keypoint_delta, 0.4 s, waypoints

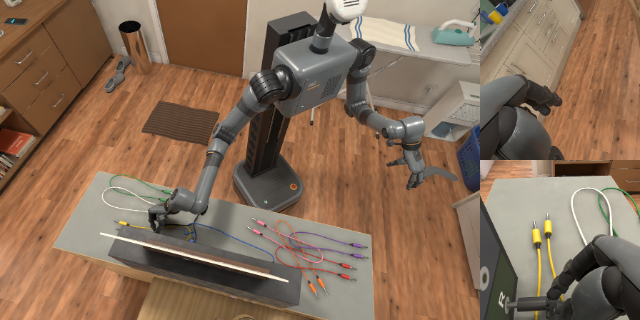R -286 1037 311, -15 84 -53, -79 22 57, 0, tips 16 35 123, 24 52 124, 6 44 67, -13 41 59. L 709 911 508, 0 100 0, -50 0 87, 96, tips 17 13 122, 29 -106 123, 6 -107 125, -18 -107 121. Base. Camera 1076, 4 85 52, 100 -5 0

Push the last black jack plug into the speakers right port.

R497500492500501500500500500t503519493i498482491m500501497r500501498 L500500500 B500500500
